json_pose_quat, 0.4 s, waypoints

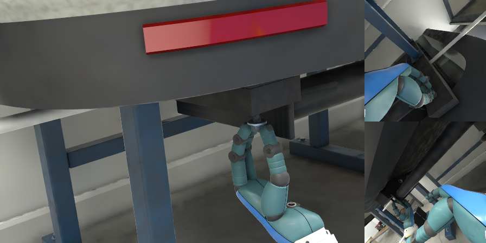R 346 46 98, 12 99 0, 99 -12 0, 96, tips 15 -12 123, 21 106 124, 4 106 125. L 450 245 169, -1 1 100, -100 4 -1, 11, tips 15 -34 124, 24 -60 125, 6 -59 125. Base. Camera 8 667 363, 79 -56 -27, -60 -80 -11
{"right": {"position": [0.346, 0.046, 0.098], "rotation": [0.472, -0.528, -0.468, -0.529], "gripper": 0.096, "thumb": [0.015, -0.012, 0.123], "index": [0.021, 0.106, 0.124], "middle": [0.004, 0.106, 0.125]}, "left": {"position": [0.450, 0.245, 0.169], "rotation": [0.722, -0.007, -0.002, 0.691], "gripper": 0.011, "thumb": [0.015, -0.034, 0.124], "index": [0.024, -0.060, 0.125], "middle": [0.006, -0.059, 0.125]}, "base": [0.000, 0.000, 0.000]}

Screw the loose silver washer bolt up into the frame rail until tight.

{"right": {"position": [0.346, 0.047, 0.098], "index": [0.021, 0.106, 0.125]}, "left": {"position": [0.451, 0.247, 0.169], "rotation": [0.745, -0.005, -0.002, 0.667], "gripper": 0.000, "thumb": [0.017, -0.058, 0.115], "index": [0.021, -0.049, 0.121], "middle": [0.006, -0.049, 0.120]}}
